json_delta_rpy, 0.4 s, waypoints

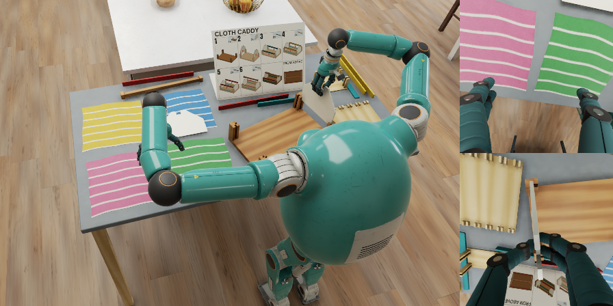R 388 -175 1057, -1 3 -100, -12 99 3, 0, tips 0 -7 145, 12 9 147, -12 10 146. L 341 500 1016, 0 0 -100, 0 -100 0, 126, tips 0 75 145, 12 -74 147, -12 -74 147. Base. Camera -535 683 2090, 57 -29 -77, -40 -91 5

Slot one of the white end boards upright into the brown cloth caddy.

{"right": {"position": {"x": -0.6, "y": 0.6, "z": -6.5}, "rotation": {"roll": -0.3, "pitch": -0.2, "yaw": -0.1}, "thumb": {"thumb_x": 0.0, "thumb_y": 18.0, "thumb_z": -9.0}, "index": {"index_x": 0.0, "index_y": -20.0, "index_z": -10.0}, "middle": {"middle_x": 0.0, "middle_y": -17.0, "middle_z": -8.0}}, "left": {"position": {"x": 0.2, "y": -0.1, "z": 0.2}}, "base": {"forward": 0.0, "left": -0.1, "turn_left": 0.0}}
